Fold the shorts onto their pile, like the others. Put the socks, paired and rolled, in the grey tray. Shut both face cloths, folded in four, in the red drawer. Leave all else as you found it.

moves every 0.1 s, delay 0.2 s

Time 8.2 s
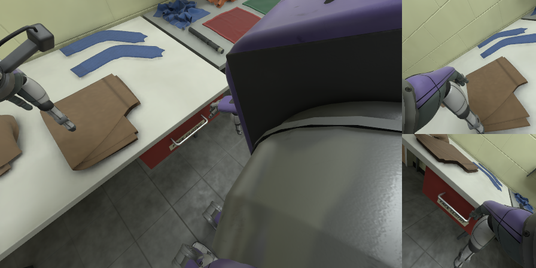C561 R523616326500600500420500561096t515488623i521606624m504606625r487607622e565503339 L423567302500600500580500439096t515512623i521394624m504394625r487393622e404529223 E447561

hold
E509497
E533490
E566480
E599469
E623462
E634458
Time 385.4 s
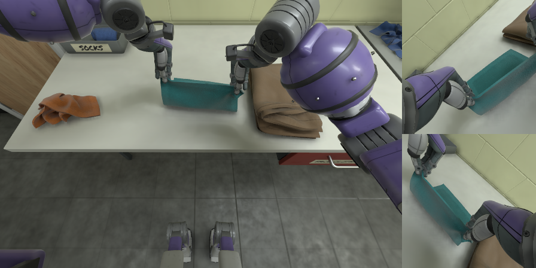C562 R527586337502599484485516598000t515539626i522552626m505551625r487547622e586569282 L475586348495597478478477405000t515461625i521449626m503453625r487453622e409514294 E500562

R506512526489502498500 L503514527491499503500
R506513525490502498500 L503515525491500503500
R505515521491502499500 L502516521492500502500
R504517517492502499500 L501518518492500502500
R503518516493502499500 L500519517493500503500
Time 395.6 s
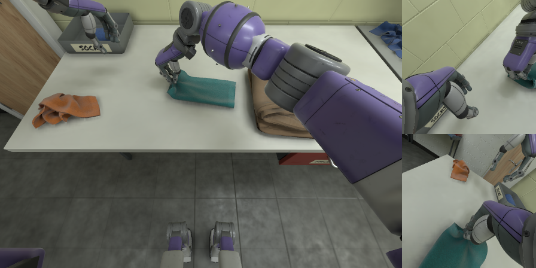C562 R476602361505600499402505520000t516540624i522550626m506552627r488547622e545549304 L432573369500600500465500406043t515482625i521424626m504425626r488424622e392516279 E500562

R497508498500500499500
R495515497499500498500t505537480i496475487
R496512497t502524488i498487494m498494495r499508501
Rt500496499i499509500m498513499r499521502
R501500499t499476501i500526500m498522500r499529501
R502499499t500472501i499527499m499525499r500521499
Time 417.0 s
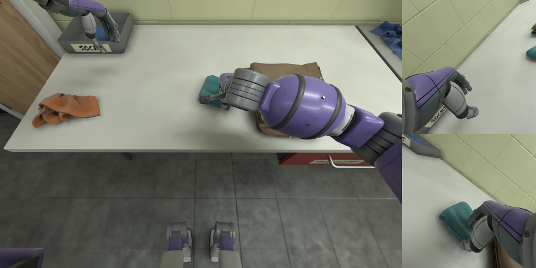C562 R520603340501599514501486599037t515521624i521573625m504573625r488573622e591566281 L432573369500600500465500406043t515482625i521424626m504425626r488424622e392516279 E500562

R505462494497493500500e512477506
R507465495497493500500
R518470500497492500500
R530478506499492500500
R537481510500492500500
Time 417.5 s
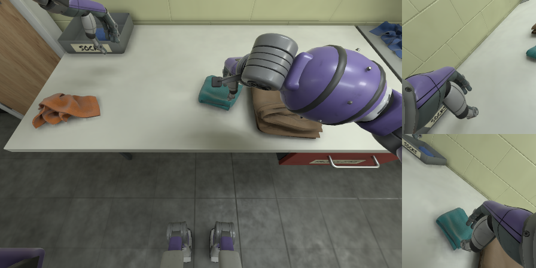C562 R523588337499600509490491599037t515521624i521573625m504573625r488573622e595558283 L432573369500600500465500406043t515482625i521424626m504425626r488424622e392516279 E500562

R537482510500492500500
R537481511500492500500
R537480511500492500500
R536481510500492500500
R534483509500493500500e516481483
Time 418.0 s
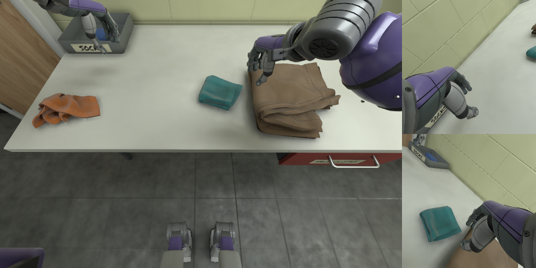C562 R543577342498600509475491597037t515521624i521573625m504573625r488573622e610548273 L432573369500600500465500406043t515482625i521424626m504425626r488424622e392516279 E500562

R522489506500495500500
R507496502
hold
hold
hold
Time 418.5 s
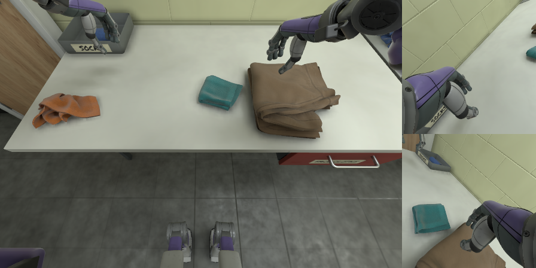C562 R554571345497600508467491594037t515521624i521573625m504573625r488573622e616541266 L431573369500600500465500406043t515482625i521424626m504425626r488424622e392516279 E500562

B500502500
B500504500
B501507500
B501510500
B501514500
B501517500
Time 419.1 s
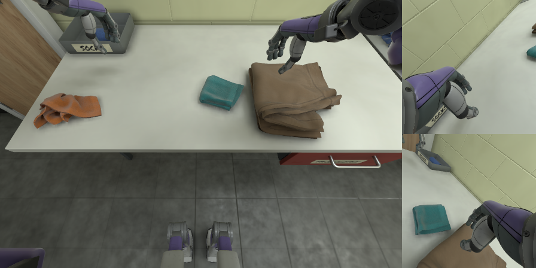C562 R554571345498600508467491594037t515521624i521573625m504573625r488573622e616541267 L431573369500600500465500406043t515482625i521424626m504425626r488424622e392516279 E500562

B502519500
B502521500
B502524500
B502527499
L499500500 B502529499
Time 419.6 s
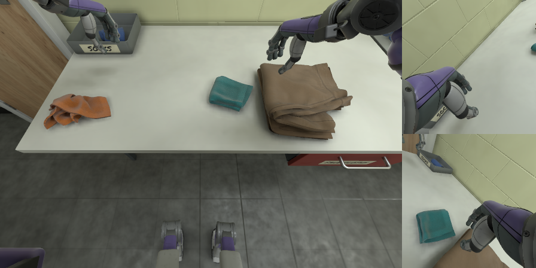C562 R554571345498600508467491594037t515521624i521573625m504573625r488573622e616541266 L432573369500600500465500406043t515482625i521424626m504425626r488424622e392516279 E500562

B503530500
B503532500
B503535500
B503536500
B503537500
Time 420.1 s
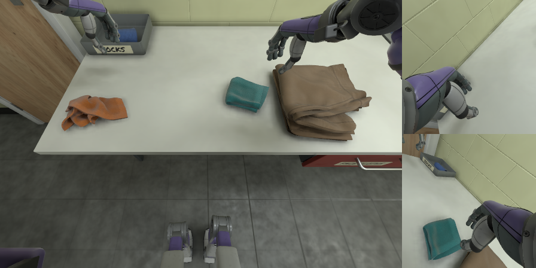C562 R554571345497600508467491594037t515521624i521573625m504573625r488573622e616541266 L431573369500600500465500406043t515482625i521424626m504425626r488424622e392516279 E500562

B503538500
B503540499
B503540499
B504540500
B504539500
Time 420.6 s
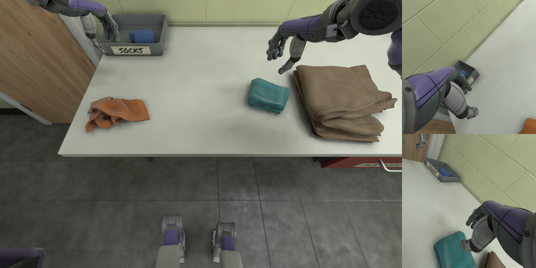C562 R554571345498600508467491594037t515521624i521573625m504573625r488573622e616541266 L431573369500600500465500406043t515482625i521424626m504425626r488424622e392516279 E500562

B503540500
B503541500
B503539500
B503538499
B503538499
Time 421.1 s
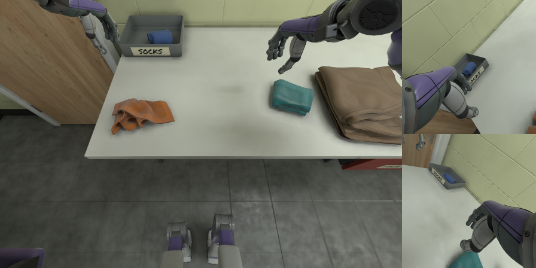C562 R554571345498600508467491594037t515521624i521573625m504573625r488573622e616541266 L432573369500600500465500406043t515482625i521424626m504425626r488424622e392516279 E500562

B503536500
B503535500
B503533500
B503531500
B503530500
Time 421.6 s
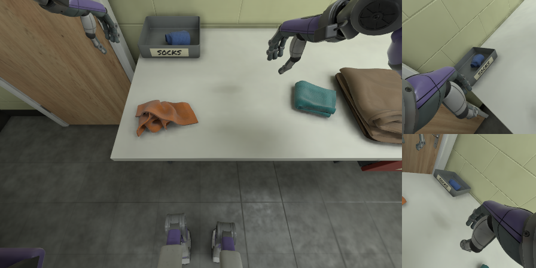C562 R554571345498600508467491594037t515521624i521573625m504573625r488573622e616541266 L432573369500600500465500406043t515482625i521424626m504425626r488424622e392516279 E500562

B502527500
B502525500
B502522500
B502520499
B501517499
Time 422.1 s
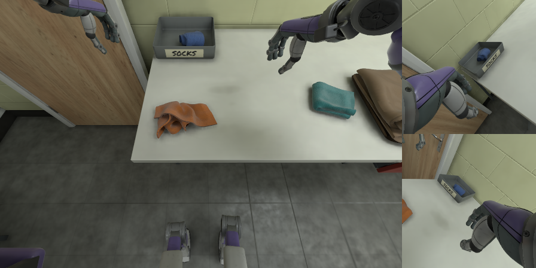C562 R554571345498600508467491594037t515521624i521573625m504573625r488573622e616541266 L432573369500600500465500406043t515482625i521424626m504425626r488424622e392516279 E500562

B501513500
B501510500
B501508500
B500506500
hold
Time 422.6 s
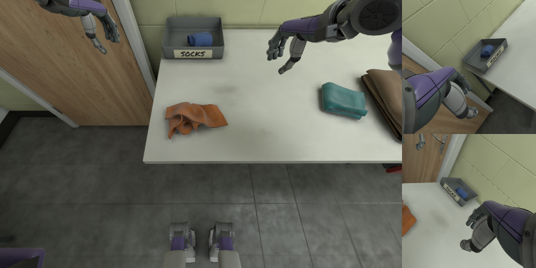C562 R554571345498600508467491594037t515521624i521573625m504573625r488573622e616541267 L432573369500600500465500406043t515482625i521424626m504425626r488424622e392516279 E500562

hold
hold
hold
hold
hold
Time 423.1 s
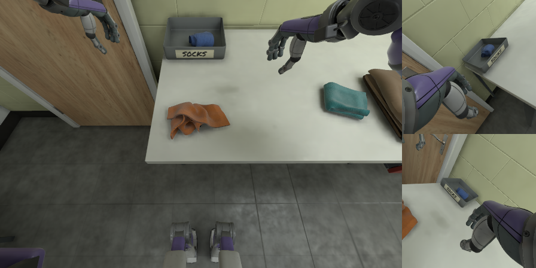C562 R554571345498600508467491594037t515521624i521573625m504573625r488573622e616541266 L431573369500600500465500406043t515482625i521424626m504425626r488424622e392516279 E500562

hold
hold
R487507491499502500500t500502500r500499500 L511503487500502500500t500495500i500505500m500505500r500505500
R474515482499503500500t500507499i500498500m500498500 L521506473501505499500t500489498i500506499m500503499
R469518479499503499500t500502500i500501500m500499500 L524506467502505499500t500497500i500502500m500502500r500501500
R469517479498504500500t500506499i500498500m500498500 L525506467501505499500t500494499i500504499m500503499r500501500
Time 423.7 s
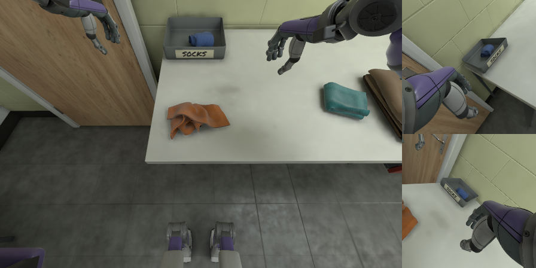C562 R552572343497600508468492594037t515521624i521573625m504573625r488573622e615541267 L433573367500600500464500407041t515481625i521425626m504426626r488425622e391516278 E500562

R468517479498504500500t500497500i500500501m500500501 L526507468501506499500t501485496i500509498m500506498
R469519479498504500500m500501500 L526508468501506499500t500497500i500502500m500501500e493501490
R470523481499503500500m500501500 L525507468501506499500t500506501i500497501e495500491
R471528483500503500500t500498501 L526507468500506499500
R471531484500503500500 L526508467500505500500
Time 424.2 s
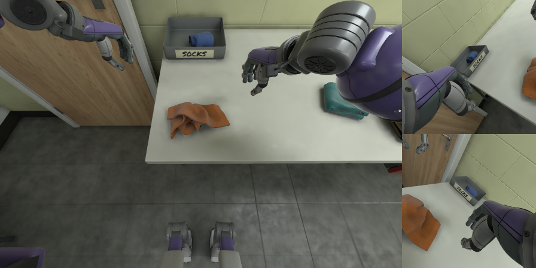C562 R535582332498600505475495597033t515524624i521572626m504572626r488572622e609549273 L447577350502600503454504411018t516466622i521435624m504432624r488429621e386518271 E500562

R474527486500503500500e480520508 L525507470501505500500
R484518490 L525513475501505499500
L524519482501505498500
R500501500 L525522486501505499500
R500500500500500500500 L525521487501505499500
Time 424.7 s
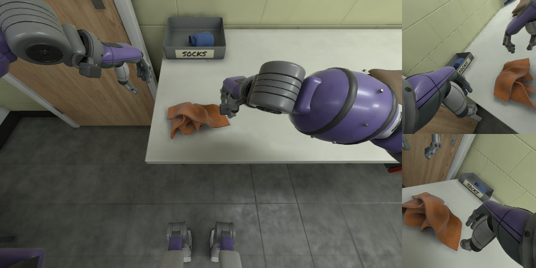C562 R522595325499600505480495598035t515522625i521572626m504572625r488572622e600560277 L460581334503600505446506416032t515477624i521429625m504430625r488429621e385519269 E500562

L524521487501505499500
L522520488501505499500
L514512492
hold
hold
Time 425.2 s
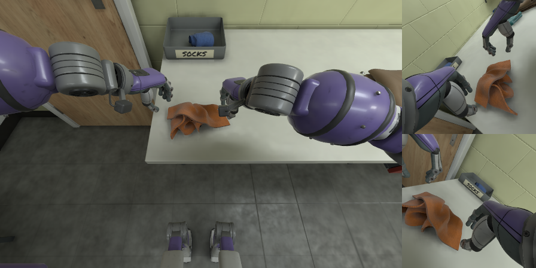C562 R522596325499600505480495598035t515522625i521572626m504572625r488572622e600560277 L473593327505600507439508422032t515477624i521429625m504429625r488429621e389526276 E500562

hold
hold
R499505500499498500500t500498500i500502500m500502500r500502500 L500505501502494499500t500501500i500499500m500499500r500499500
R497509499499496500500 L501511501504488498500e502513502
R497511498499496500500 L502513501505486497500
R497511497500496500500 L502512501505486497500
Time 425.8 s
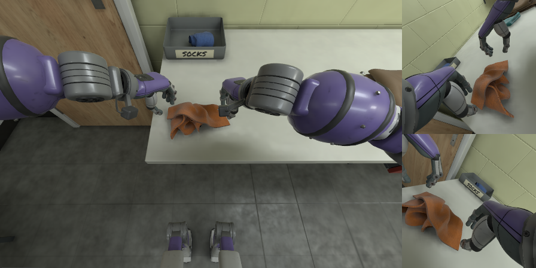C562 R521596325499600505479495598036t515522625i521572626m504572625r488573622e600560277 L474595326506600508441510420033t515477624i521429625m504429625r488429621e389528276 E500562

R497511497500495499500 L502511501505486497500
R497511498499495500500 L502512500504487498500
R498513499 L502513500503492499500
R500514500 L501515500
R500515500 L500516500
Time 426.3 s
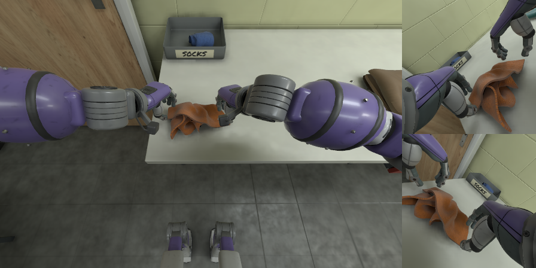C562 R520602323499600503470496595039t515520625i521574626m504574625r488574622e600562276 L475601327507598518464520409034t515477624i521428625m504429625r488428622e392538278 E500562

R500515500 L499516500
R500509500 L499510500
hold
hold
R500501501500500499500t500504500i500496500m500497500r500497500 Lt500498500i500503500m500503500r500503500
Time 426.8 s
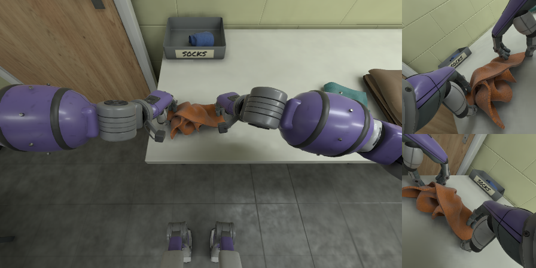C562 R519609323498600503470496595039t515520625i521574626m504574625r488574622e600565273 L475608327507598520466521408034t515477624i521428625m504429625r488428622e393543278 E500562

Rt500506500i500494500m500495500r500495500 L501500501t500496500i500505500m500505500r500505500
R500501501500500500500t500506500i500494500m500495500r500495500 L501500502499500500500
R500501501t500505500i500493500m500495500r500494500 Lt500496500i500505500m500505500r500505500e502496503
R500501502t500505500i500493500m500495500r500494500 L500500502t500497500i500505500m500505500r500505500
R499501502t500505500i500493500m500495500r500494500 L500500502499500500500t500497500i500505500m500505500r500505500
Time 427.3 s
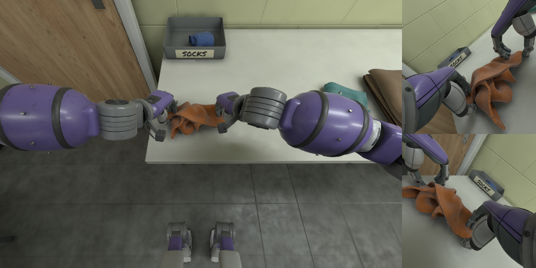C562 R519609324499600504470496595028t515526625i521569626m504569625r488569622e600565274 L476608327507598519466520408026t515474624i521433625m504433625r488432622e394543278 E500562

R499501501500500500500t500505500i500492499m500495500r500494500 Lt500497500i500506500m500505500r500505500
R499501501t500505500i500492499m500495500r500494500 L501500501t500496500i500506500m500505500r500505500
R500502501t500505500i500493500m500495500r500494500 L501500501i500506500m500505500r500505500
R500501502500500500500t500505500i500495500m500495500r500494500 L501500501499500501500t500496500i500506499m500505500r500505500
Rt499505500i500494500m500495500r500494500 L500500501t500496500i500507499m500505500r500505500
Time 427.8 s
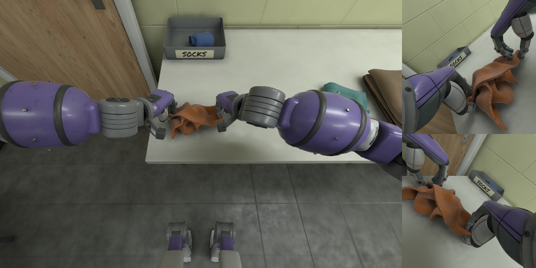C562 R519609325498600504470495595012t516533625i521558626m504561625r488560622e599565274 L476608328507598518466519408014t515469624i521440626m504441625r488440622e394542279 E500562

R500502501t500506499i500493499m500495500r500494500 L500501502t500496500i500506500m500505500r500505500
R499502502500500500500t500507499i500492499m500495500r500494500 L500501502499500500500t499496500i500505500m500505500r500505500
Ri500496499m500495500r500494499 Lt499495500i500506499m500505500r500505500
Rt500504499m500495500 Lt500493499i500507498m500506499r500505500
Rm500495500 Lt500495499i499503499m500502499r500504500
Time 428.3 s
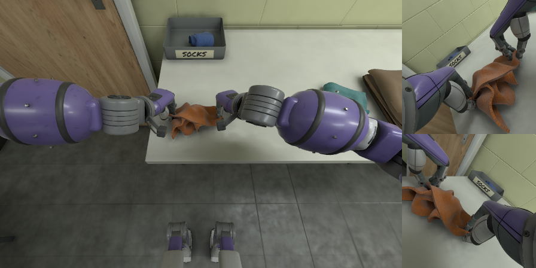C562 R519609326498600505470495595004t515534626i521553626m504554625r488551622e599565274 L476608329506598516466518408005t515467625i521447626m504448626r488448622e395541280 E500562

Rm500494500r500499500 Lt501480493i498512495m500506496
Rt501515496i499493498m500498499 Lt503466485i497520491m501510494
Rt503531488i498484493m501494495 Lt505457477i497527487m501513493
Rt506544478i497477488m501490493 Li497526487
R501501500500500500500t506545475i496474486m501489493 L500500500
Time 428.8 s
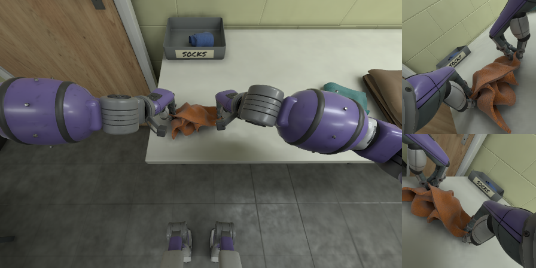C562 R519609326498600505470495595002t514534626i521551626m504550626r488547621e599565274 L476608329506598516466517408001t515465625i522448626m505449625r488453622e395541280 E500562

R502494500501500500500t505544476i495475487 L499493500i497526487m501514493
R504485501503501501500e506492501 L498483500500499500500
R505477501504502501500 L497477500500498500500
R505476500504502501500i496474486 L496476499t506457477i497527486
R506475500504502501500 L496475499500499500500
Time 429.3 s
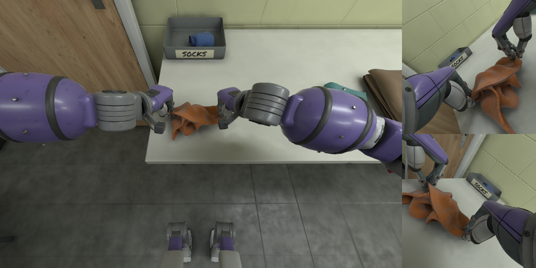C562 R520605326497600508471492595000t515537625i522551626m506550625r488547621e600564274 L475604329506598516467517407000t515464625i521449626m502451626r488453622e394539280 E500562

R505477500503501501500 L496476499500498500500e496485498
R504483501502501501500m499488494 L497483500
hold
R500499500 L500499500
hold
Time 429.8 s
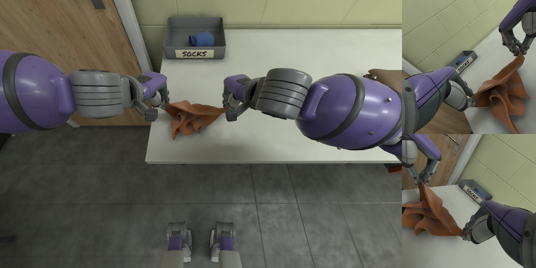C562 R522594326496599513474486595000t516537625i522551626m507550625r488547621e603559274 L473592328506598517469518407000t515464625i521448626m502451626r488453622e391533278 E500562

hold
R501489505502500500500 L500490504501499500500
R503478509504501501500 L500479508503499499500
R504473511505501501500 L501474510504498499500
R504473511505501501500 L501474510504498499500
R503474511504501501500e503487505 L501474510504498499500
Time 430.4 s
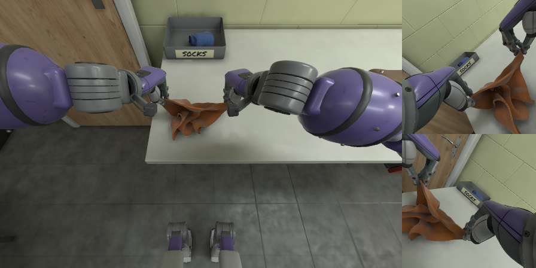C562 R523589328496599516474483595000t516537625i522551626m508550625r488547621e603558275 L474588330506598519470519407000t515464625i522448626m502451626r488453622e391531278 E500562

R503474511504501501500 L500475510503498499500
R503474511505501501500 L500475510503498499500
R504474511505501501500 L500475510504498499500e502488502
R504474511505501502500 L501474510504498499500e501487502
R504473511505501502500 L501474510504499499500e501489501
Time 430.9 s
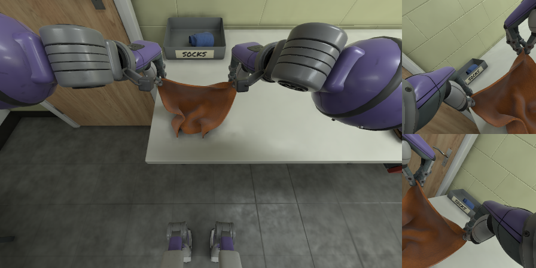C562 R524575335494597524476475594000t516537625i522551626m508550625r488547621e604552278 L474575336507597525474526407000t515464625i522448626m502451626r488453622e391526279 E500562

R503473511504501501500 L501474510504499499500e501490501
R503473511504501501500 L501474510505499499500
R503473511505500501500 L501473511505499499500
R503472511505500501500 L502472511505499499500
R502472511505501501500 L502472511505499499500
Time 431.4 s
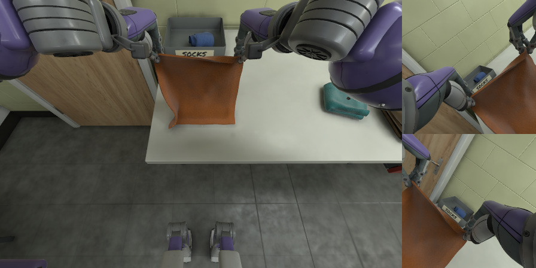C562 R526561341492594532479467592000t516537625i522551626m508550626r488547621e604547280 L474561341508594533477534409000t515464625i522448626m502451626r488453622e392520280 E500562

R502472511505501501500 L502472511505499499500
R503473511505501501500e499487505 L501473511504499499500e504488502
R503473511505501501500 L501473511504499499500e505486502
R503472511505501501500 L502471511505499499500
R503475510504501501500 L502475510505499499500
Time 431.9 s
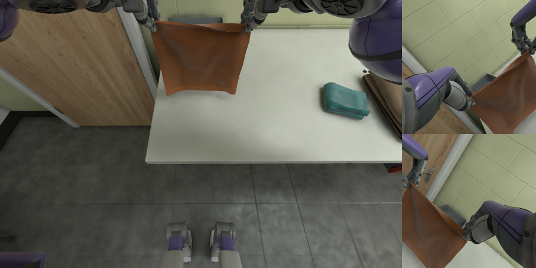C562 R528546347491591541480458589000t516537625i522551626m508551626r488547621e603541283 L475546347509591540479541411000t515463625i522448626m502451626r488453622e394515281 E500562

R502484506 L501484506
Rm497488493 L500495502
hold
Rt505543476
hold
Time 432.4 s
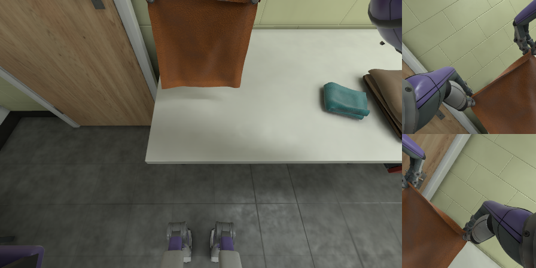C562 R529535351491588546482453587000t516537625i522551626m507551626r488547621e602537285 L476535352510588546481547414000t515463625i522447626m502451626r488453622e396512282 E500562

hold
hold
hold
hold
hold
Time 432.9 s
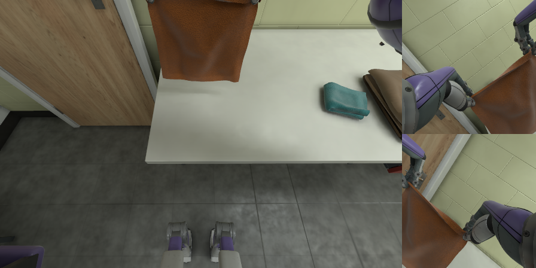C562 R529535351491588546482453587000t515537625i522551626m505551625r488547621e602537285 L476535352510588546481547414000t515463625i522447626m502451626r488453622e396512282 E500562

hold
hold
hold
hold
hold
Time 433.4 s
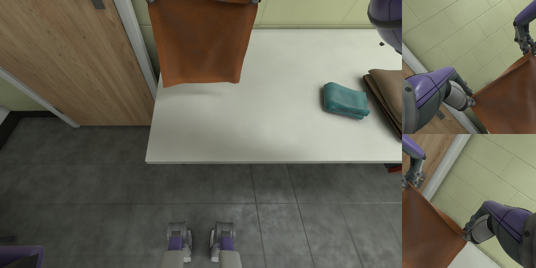C562 R529536351491588546482453587000t515537625i522551626m505551625r488547621e602537285 L476535352510588546481547414000t515463625i522447626m502451626r488453622e396512282 E500562

hold
hold
hold
hold
hold
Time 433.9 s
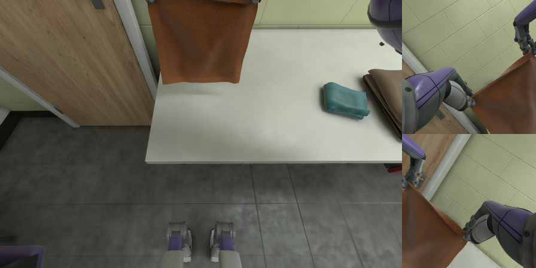C562 R529536351491588546482453587000t515537625i522551626m505551625r488547621e602537285 L476535352510588546481547414000t515463625i522447626m502451626r488453622e396512282 E500562

hold
hold
hold
hold
hold
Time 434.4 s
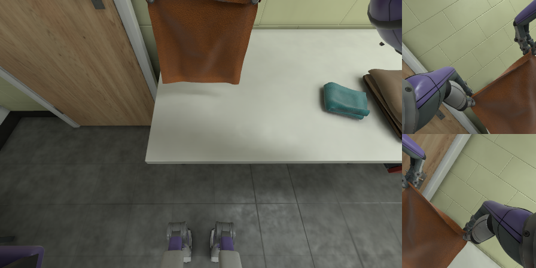C562 R529535351491588546482453587000t515537625i522551626m505550625r488547621e602537285 L476535352510588546481547414000t515463625i522447626m502451626r488453622e396512282 E500562

hold
hold
hold
hold
hold
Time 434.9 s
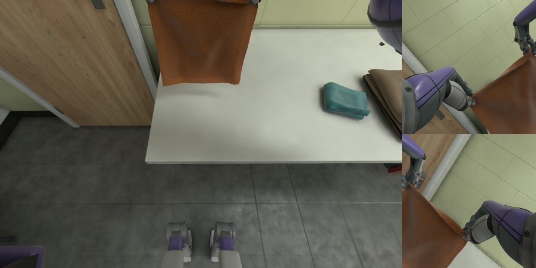C562 R529536351491588546482453587000t515537625i522551626m505550625r488547621e602537285 L476535352510588546481547414000t515463625i522447626m502451626r488453622e396512282 E500562

hold
hold
hold
hold
hold
